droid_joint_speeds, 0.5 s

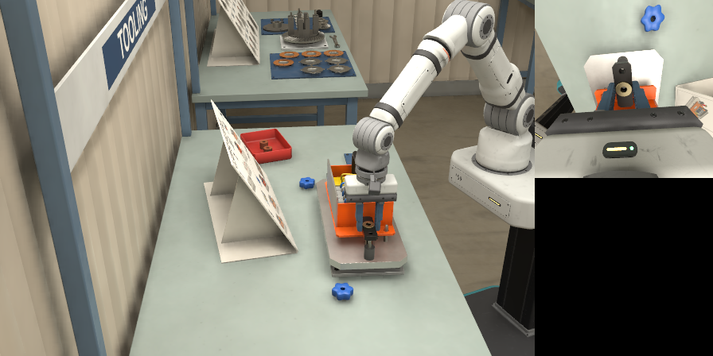R joints -20 37 87 0 55 131, 623 204 119, 0 0 -100, 93 -36 0, 30. Torso joints 506. Camera 1286 1265 905, -32 -82 -47, -92 38 -3

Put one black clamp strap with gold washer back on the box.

[0.00, 0.03, 0.01, 0.00, -0.05, 0.00, 1.00, 0.000]
